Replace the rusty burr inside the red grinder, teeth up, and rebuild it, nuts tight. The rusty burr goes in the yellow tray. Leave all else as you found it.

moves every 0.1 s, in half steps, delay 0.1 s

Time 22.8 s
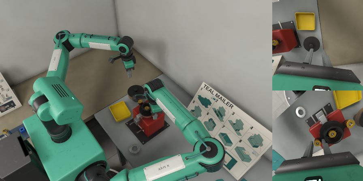C549 R514739418500600500489500599031e555680334 L481729483500600500481500598031e392684511

R499498496500610500500
R499500496500608500500e493478500
R500498497500610500500
R499498498500612500500 L499498498
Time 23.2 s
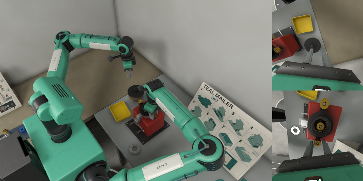C549 R514739418500600500573500568031e553673334 L481729483500600500490500600031e392685511

R499498498500610500500e490474500
R499498498502610499500
R500498497500610497500
R499498496500610500500e487472502
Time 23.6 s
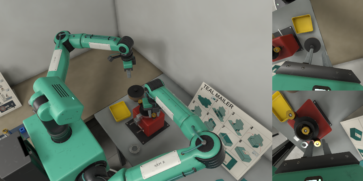C549 R514739418500600500600500491031e550667334 L480729483500600500490500600031e392685511

R498498497500610500500
R499498498500608500500
R499498498500608500500
R500498497500610500500e481466504
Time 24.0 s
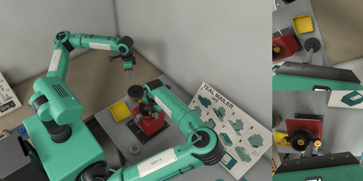C549 R514739418500600500562500422031e547660334 L480729483500600500490500600031e392685511

R500498497500612500500
R498498497500610500500
R499498496499610498500
R500498497499610498500e472460508
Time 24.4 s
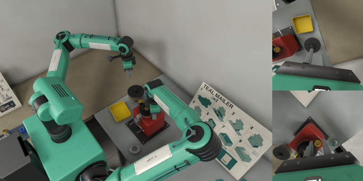C549 R514739418500600500494500400031e543654334 L480729483500600500490500600031e392685511

R499498498500610500500
R499498498500604500500
R500498497500564500500
R500498497500522500500
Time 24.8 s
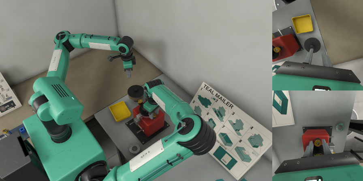C549 R514739418500600500423500436031e537646336 L480729483500600500490500600031e392685511

hold
R499498496502500499469
hold
hold
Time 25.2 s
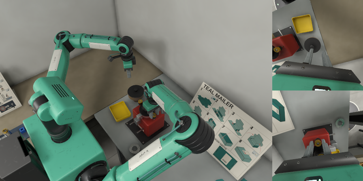C549 R514739418500600500417500444023e536644336 L481729483500600500490500600031e392685511

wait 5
L501496494
hold
hold
hold
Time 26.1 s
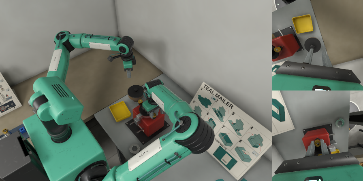C549 R514739418500600500417500444021e536644336 L481729483500600500490500600031e393685511

R500498497500454500500
R499498498500408500500
R499498498500390500500
R499498498500388500500
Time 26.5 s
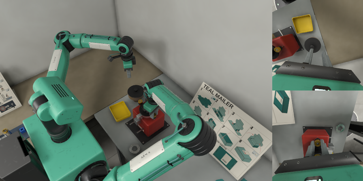C549 R514739418500600500449500414021e541651335 L481729483500600500490500600031e393685511

R499498498500390500500e526540498 L498498497
R499498498500390500500
R499498498498392501500
R499498498498390501500e520536500
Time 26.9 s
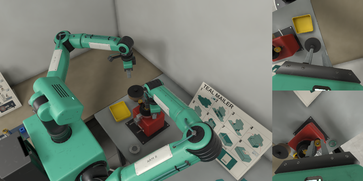C549 R514739418501600500529500404021e546659334 L481729483500600500490500600031e393685511

R499498498501390502500
R499498498501390502500
R500498497501390502500e517534500
R500498497501390502500
